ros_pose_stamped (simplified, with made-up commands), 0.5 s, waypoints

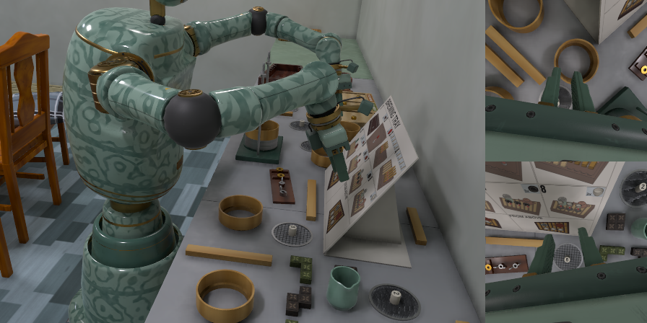R 586 -220 189, 37 10 -93, 26 -97 0, 36. L 598 261 154, 22 -31 -92, -82 -57 0, 18. Base. Camera 489 -1097 618, -12 89 -44, 99 16 4
right_pose: {position: {x: 0.5856, y: -0.2203, z: 0.1888}, orientation: {x: -0.973, y: -0.127, z: -0.192, w: 0.026}}
right_gripper: {position: 0.0360}
left_pose: {position: {x: 0.5981, y: 0.2615, z: 0.1538}, orientation: {x: 0.870, y: -0.454, z: 0.174, w: 0.089}}
left_gripper: {position: 0.0176}
base: {forward: 0.0000, left: 0.0000, turn_left: 0.000}

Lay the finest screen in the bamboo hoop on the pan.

right_pose: {position: {x: 0.6601, y: -0.3625, z: 0.1347}, orientation: {x: -0.971, y: 0.142, z: -0.190, w: -0.030}}
left_pose: {position: {x: 0.5983, y: 0.2610, z: 0.1536}, orientation: {x: 0.869, y: -0.454, z: 0.174, w: 0.089}}
base: {forward: 0.0001, left: -0.0001, turn_left: 0.000}
